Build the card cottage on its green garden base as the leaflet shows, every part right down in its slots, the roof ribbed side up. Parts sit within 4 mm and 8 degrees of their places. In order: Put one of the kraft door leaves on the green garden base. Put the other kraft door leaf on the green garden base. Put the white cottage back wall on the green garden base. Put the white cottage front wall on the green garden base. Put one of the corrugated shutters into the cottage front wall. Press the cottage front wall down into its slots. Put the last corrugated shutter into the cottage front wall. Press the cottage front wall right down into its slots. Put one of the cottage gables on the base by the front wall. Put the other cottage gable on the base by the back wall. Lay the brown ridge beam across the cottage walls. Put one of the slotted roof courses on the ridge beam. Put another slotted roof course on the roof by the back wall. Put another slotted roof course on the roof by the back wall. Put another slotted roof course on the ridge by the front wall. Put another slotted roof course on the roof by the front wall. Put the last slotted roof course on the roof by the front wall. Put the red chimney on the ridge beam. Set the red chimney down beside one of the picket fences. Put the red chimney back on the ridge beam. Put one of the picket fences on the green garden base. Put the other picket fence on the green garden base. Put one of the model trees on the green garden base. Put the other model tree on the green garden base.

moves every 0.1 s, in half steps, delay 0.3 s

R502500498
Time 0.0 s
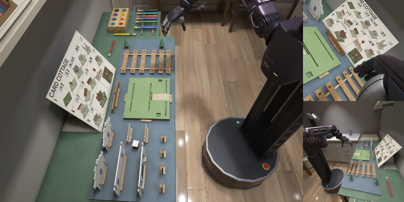C553 R522655469500600500404500472081t513490603i518589604m503590605r489590602l476588586e595612521

hold
Ri501500500r500491501l500498501
Rm501500500r500464495l502480506
Ri502500500m502500500r502447472l505455497
Rr502459456l506450473
R500498498l503470461
Rl502492470
Rl500500487
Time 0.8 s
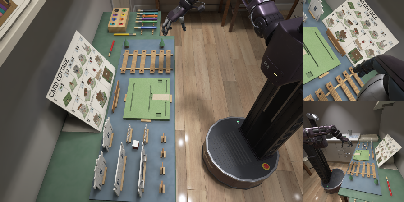C553 R522656469500600500404500472081t513490603i519589604m505590605r490541585l480551588e595612521

Rr500500496
Rr500501497 B501502504
Rr500500498l500500499 B504507513
Rr500500499 B508514527
B512521540
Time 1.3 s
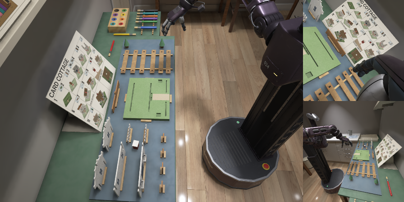C553 R522655469500600500404500472081t513489603i520589604m505590605r491534557l482532551e595612521

B515527553
B518533563
B520537571
B521540576
B521541579
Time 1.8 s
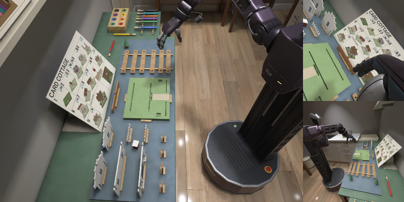C553 R514655436500600500409500458081t513489603i520589604m505590605r491534556l482532550e578611498

B521542580
B521542579
B520539574
B518534566
B516529557
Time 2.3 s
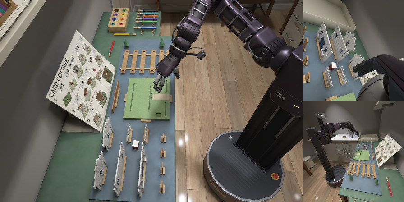C553 R512656375500600500424500435081t513489603i520589604m505590605r491534556l482532550e556611452

B513524546
B510517532
B506510519
hold
hold
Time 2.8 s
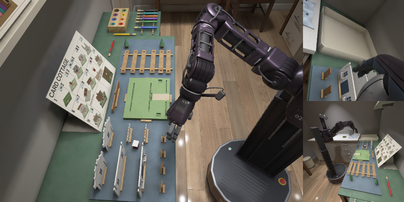C553 R520656333500600500438500422081t513489603i520589604m505590605r491534556l482532550e549612418

hold
hold
hold
hold
hold
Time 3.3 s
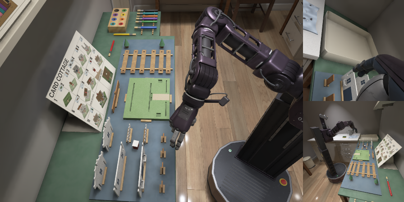C553 R521655332500600500439500421081t513489603i520589604m505590605r491534556l482532550e549612416

hold
R500500498500506500500t500510501i500487501m500489500
R495502495500512502500t500512501i500485501m500488500
R487520492499524504500t500514501i500488500m500488500
R480538491499532504500t500512500i500489500m500488500
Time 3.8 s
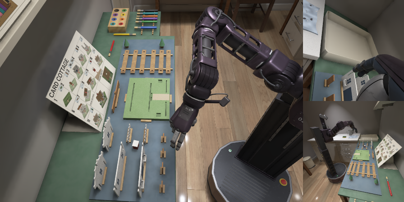C553 R521655332500600500438500422081t513492604i520585605m505587605r491534556l482532550e549611416

R478550490499538504500t500512500i500488500m500488500
R478552490499540504500t500512500i500488500m500488500
R478554488497540505500t500511500i500488500m500488500
R478554490497540505500t500510500m500488500
R478554490497540505500t500510500i500494500m500494500
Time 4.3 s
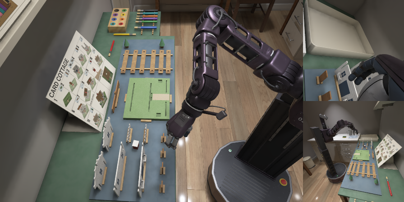C553 R516664330497600500420498440039t513513605i520563606m505566605r491534556l482532550e548607409

R478552490499538506500t500504500i500496500m500494500
R478552488499540506500t500502500i500499500m500499500
R478554488499540504500t501507498i499495499m500494499r500500499
R476554490497540505500t500501500i500499500m500499500
R476556492497538505500t500501500r501500500
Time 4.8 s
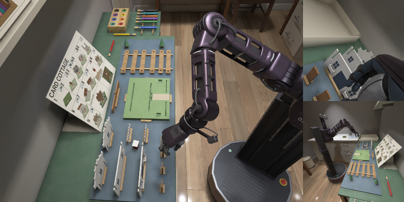C553 R510676327494600500406494467017t513524605i520553606m505554606r491534556l482532550e544606399

R480558491499536504500r500500501
R484558491499530504500
R491550493499522504500
R496538499498512502500
R500520500
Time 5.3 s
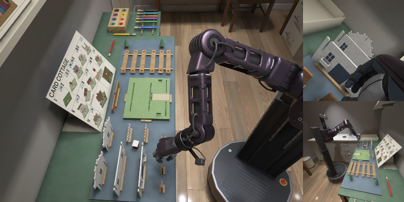C553 R504690325491600501400491498014t513526604i520552606m505553606r492534556l482532550e540610383

hold
hold
hold
hold
R502498502
R504496501
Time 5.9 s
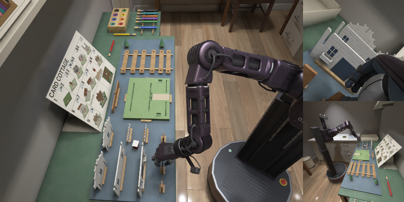C553 R503697324489599501401489506014t513526604i520552606m505553606r491534556l482532550e538614376

hold
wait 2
R500510500
R498520500
R500526500
R502524500
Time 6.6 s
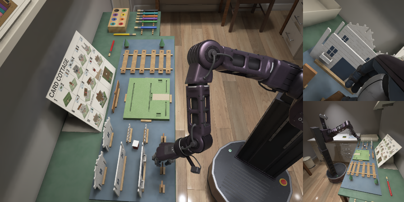C553 R503697325490599501401489506014t513526604i520552606m505553606r491534556l482532550e538614376

R502516500
hold
hold
Rt500505500i500494500m500494500
hold
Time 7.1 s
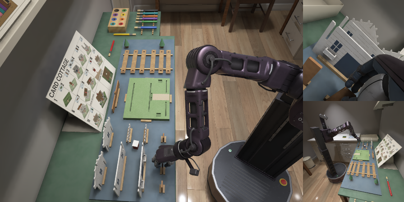C553 R503702325490599501401489506014t513526604i520552606m505553606r491534556l482532550e537617374

Rt500505500i500493500m500494500
Rt500505500i500494500m500494500
Rt500505500i500495499m500495499
R502492500t500508497i499495497m500496497r500500499
R502484500t502523489i497489495m499490494r500500498l501501498
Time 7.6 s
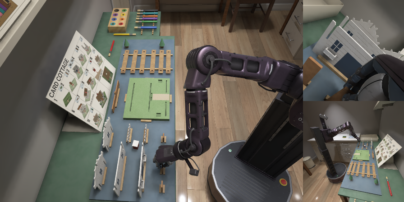C553 R503702325489599501401489506002t513531605i520545606m505546606r491534556l482532550e537617375

R502478500t505535478i495483491m498484489r500500497
R504478501t506536476i494481490m498482488l501500498
R504486501t506535477i494479489m498481488r500500498l500500498
Rr500500498
Rr500500498l500500498
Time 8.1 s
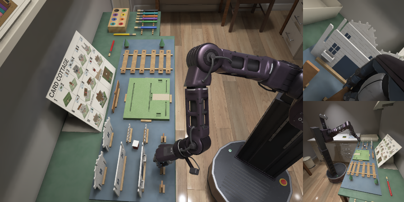C553 R503699325490599501401490506000t513534604i520544605m506545605r492534553l482533548e538615376

Rr500500498l501501498
hold
R502492500r500500498l500501498
R502480502
R500460514
R498440535500502502500r500501498l500501499
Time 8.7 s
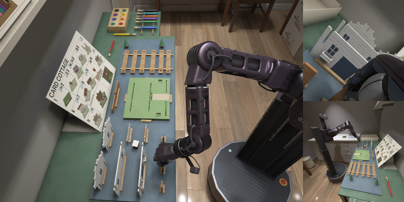C553 R503698325489599501401489506000t513534604i520544606m505545605r492534550l482534545e538615376

R495434564
R493446592
R491466613500500502500e524510630
R490486621r500501499e533512624
R492498621500502502500e539514613
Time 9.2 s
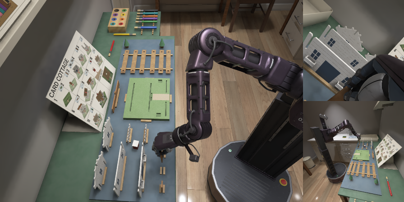C553 R501686336489599501401489507000t513534604i520544606m505545605r492534548l482535543e541611392

R491508617500502502500e547504598
R491512617e553482574
R490514621503502504500e556464555
R488512624e556460543
R490512621e551466536
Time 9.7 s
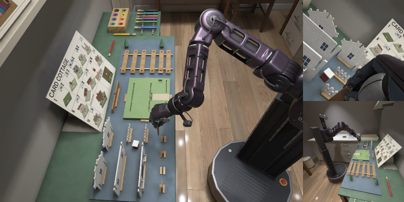C553 R499685364487599499401487507000t513534604i520544606m505545605r492535547l482535543e550612418

R488512622500502502500e548476532
R488512622e542484531
R490514621501502504500e538496532
R490512619
R492516609
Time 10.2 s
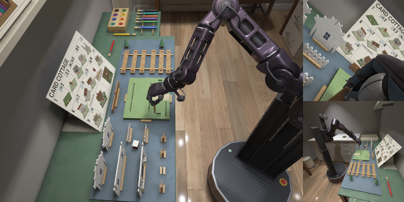C553 R495689394485599499401485508000t513534604i520544606m505545605r492535547l482535543e563605428

R492522595500500502500
R495528566
R496530537
R498524514
R500512502
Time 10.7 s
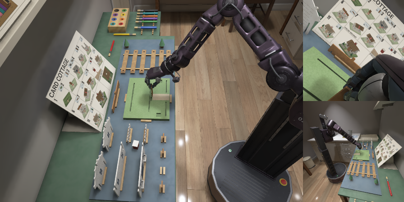C553 R493693419483599499402483508000t513534604i520544606m505545605r492535547l482535543e569608436

hold
hold
hold
hold
hold
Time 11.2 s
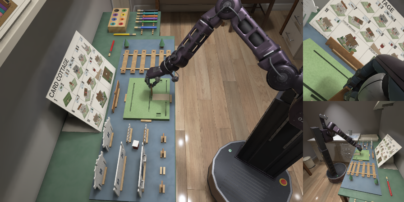C553 R493697421483599499402483508000t513534604i520544606m505545605r492535547l482535543e569611437

R499500496
hold
hold
hold
R499500496
R497502496500502502500
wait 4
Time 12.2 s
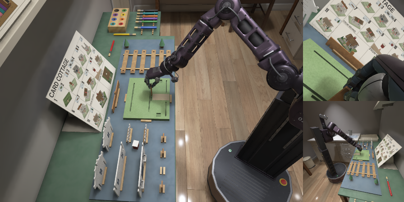C553 R492697421483598500402483509000t513534604i520544606m505545605r492535547l482535543e568612437

R502500500
R502504500
R502508500
R502512498
R502512498
R502508498
hold
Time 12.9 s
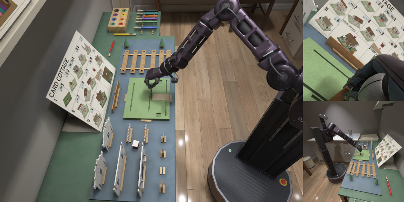C553 R492699421482598500402482509000t513534604i520544606m505545605r492535547l482535543e568613438

hold
Rt505527486i496483492m499486492r500501500
Rt501510497i499494498m500495498r500501500
Rt500499500i500501500m500501500r500499500
Rt500497500i500503500m500503500r500499500
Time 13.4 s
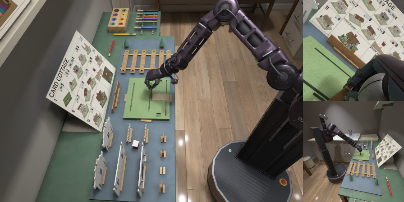C553 R492700421482598500402482509000t513534604i520544606m505545605r492536547l482535543e568614438

Rt500496499i500506500m500505499
Rt500493500i500510500m500507500r500500503l500498502
Rt500495500i500506499m500505500r500499503l500499502
Ri500502499r500499506l500499504
hold
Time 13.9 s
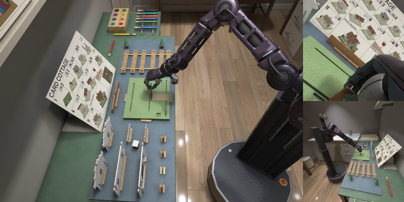C553 R492700421482598500402482509009t512528604i520551606m505550605r492535548l482535543e568614438

Rr500500502
Rr500500503l501499503
hold
R500496498
R500486498l500500501
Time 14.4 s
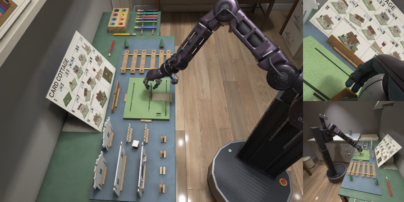C553 R492700421482598500402482509015t513526604i520553605m505553605r492534554l482533548e568614438

R501474496
R503460481498500500500
R504454463496500501500
R507464432494500499500
R508482405492498499500
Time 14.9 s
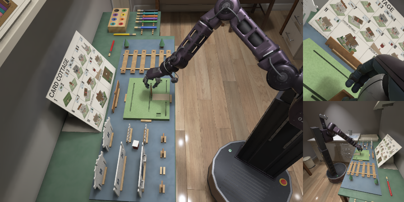C553 R492696420482598499402482509015t513526604i520553605m505553605r492534556l482533550e569611437

R509496387492498499500
R509500383490498500500e464514480
R511500383489498498500
R511500383489498498500
R511502383491498497500
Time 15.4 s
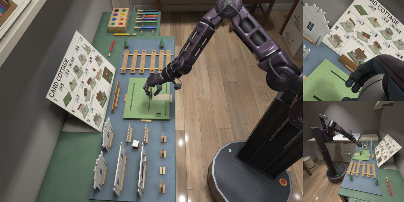C553 R494691401483598494402483509015t513526604i520553605m505553605r492534556l482533550e567608434

R511502383490500500500
R511502383490500500500
R511500383490498500500
R511500383490498500500
R511500385490498500500
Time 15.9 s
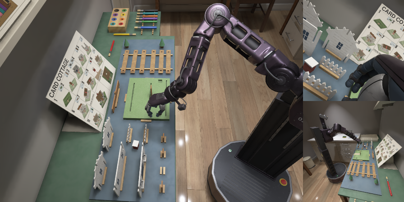C553 R496691373484598486402485510015t513526604i520553605m505553605r492534556l482533550e556616429

R509502399491498497500
R508502415492498499500
R507502424492500499500e477584445
R508500428494500501500e477540447
R506498430494500501500e475504447
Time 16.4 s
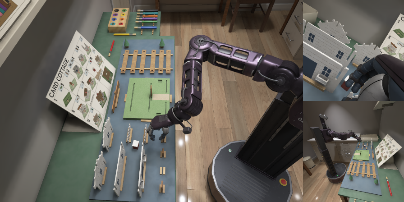C553 R499691346486597478401488509015t513526604i520553605m505553605r492534556l482533550e545644421

R507500436494498501500e476484451
R508500430494498499500e476486443
R508498415492500499500e474486431
R509502399492500499500e475494413
R508510405492498499500e481496424
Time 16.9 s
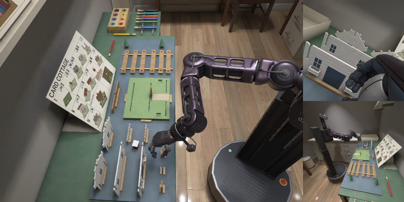C553 R500692328486595473401489510015t513526604i520553605m505553605r492534556l482533550e538653405

R510518425494498499500e489502437
R507524456e494498465
R505522481
R503514495
hold
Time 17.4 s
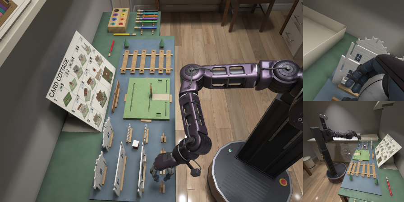C553 R502695308488594468401490510015t513526604i520553605m505553605r492534556l482533550e534652388

hold
R502498500
hold
R502506500498504500500
R502516500498508500500
R502524500500508500500
R502524500
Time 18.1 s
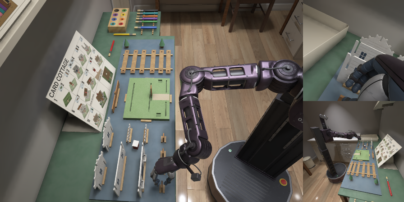C553 R502697307487594467401490510015t513526604i520553605m505553605r492534556l482533550e533652387

R502518500500502500500
hold
hold
Ri500499500m500498500
Rt500503500i500496500m500495500
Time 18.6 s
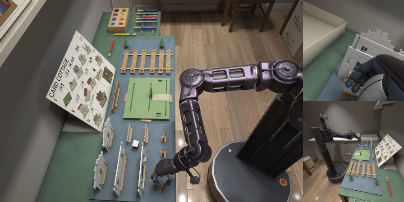C553 R502702307486593467401490514015t513526604i520553605m505553605r492534556l482533550e534655386

hold
Ri500496500m500495500
Rt500503500i500496500m500495500
Ri500496500m500495500
Rt500503501i500495500m500496500
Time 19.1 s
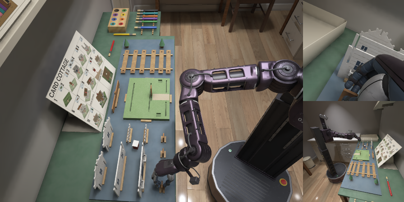C553 R502702307486593467401490514007t513528604i520549605m505548605r492534556l482533550e534655386

Rt500499500i500495500m500499499
Rt501509497i499496498m500495497r500500499l500500499
Rt503524489i497491495m499488493r500500498l500500498
Rt505535479i496486491m498483489r500500497
R502494500t505535478i496484491m498482488l501500498
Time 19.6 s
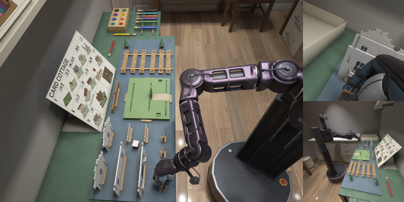C553 R502702307486593467401490514002t513529605i520543606m505544605r492534556l482533550e534655386

R504486499i496483491r500500498l501501498
R504478499t505533480m498481488r500500498
R504478499r500500498l500500498e498482502
R502482500r500500498l500500498
hold
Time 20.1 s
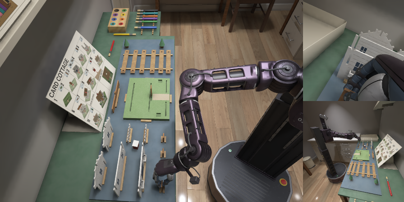C553 R502700307486593467401490514000t513533603i520543604m505543605r492534552l483534547e534654386

R502498502t505533479r499500498l500500498
hold
hold
Rr500501499l500501499
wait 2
R504498501
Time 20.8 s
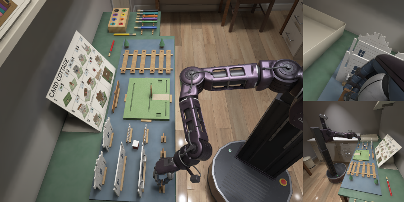C553 R502698307486593467401490514000t513533603i520543605m505543605r492534548l482534543e533652386

Rm498481487r500501499l500501500
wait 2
R502488502e499488504
R501472508e498472511
R498454527e499460533
R497446553500498500500e506460558
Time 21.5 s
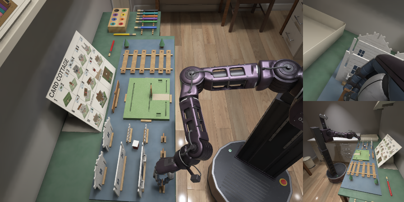C553 R502698307486593467401490514000t513533603i520543605m505543605r492535547l482535543e533651386

R496452584
R493468605500496502500
R491486615
R491498617502496502500
R491504617502496500500
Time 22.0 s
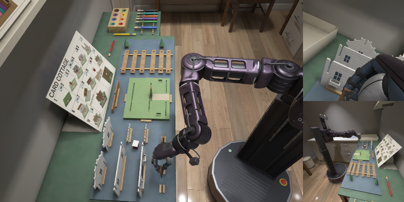C553 R501688319486593467401490513000t513533603i520543605m505543605r492535547l482535543e534644396

R491504615
R491504617500496502500
R491506617
R491506617502496502500
R491504615
